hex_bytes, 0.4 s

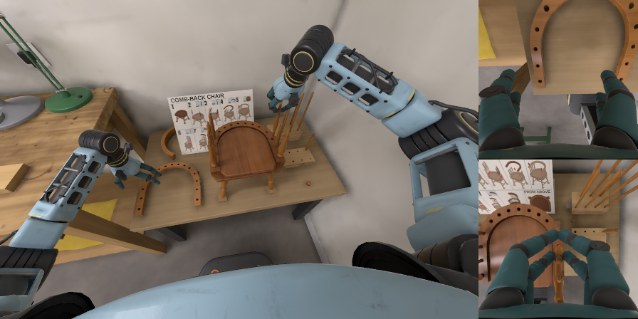R 136 339 476, -7 90 43, 98 0 17, 0, tips 19 -6 130, 19 7 130, -19 14 132, -19 -11 132. L -387 557 298, 0 100 0, 99 0 14, 112, tips 19 66 131, 19 -66 131, -19 -66 131, -19 66 131. Base. Head -8 54. Camera 717, 0 81 58, 100 0 0

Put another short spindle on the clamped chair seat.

7F780480C7F77FF800FFA800800800800800800800800800800800800800800800800800800000800800800800800800800800800800800800800800800800800
